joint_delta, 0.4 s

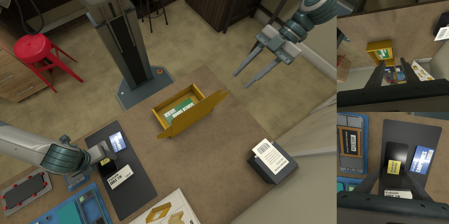R joints 43 57 -62 100 64 -81 41, 536 -400 35, 0 0 -100, 3 100 -1, 87. L joints 67 55 -75 96 111 -64 -60, 607 216 218, 0 -65 -76, 100 -1 0, 50. Torso joints 804. Base. Camera 737 -153 718, -33 15 -93, 55 84 -6

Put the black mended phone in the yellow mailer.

R489491496481490516493471 B500500500
